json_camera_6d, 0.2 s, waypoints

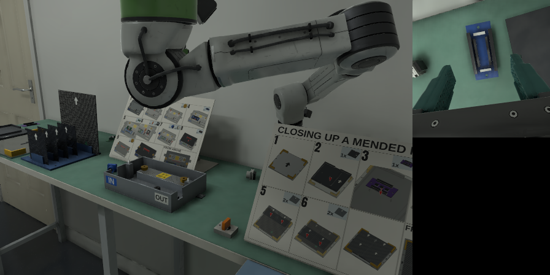R 273 75 975, 19 83 53, 79 18 -58, 78. Base. Camera 452, 1 -96 -29
{"arm": {"position": [0.273, 0.075, 0.975], "rotation": [0.575, -0.531, 0.622, 0.795, 0.184, -0.578], "gripper": 0.078}, "base": [0.000, 0.000, 0.000]}

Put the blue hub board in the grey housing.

{"arm": {"position": [0.279, 0.090, 0.989], "rotation": [0.576, -0.531, 0.622, 0.794, 0.184, -0.579], "gripper": 0.078}, "base": [0.000, 0.000, 0.000]}
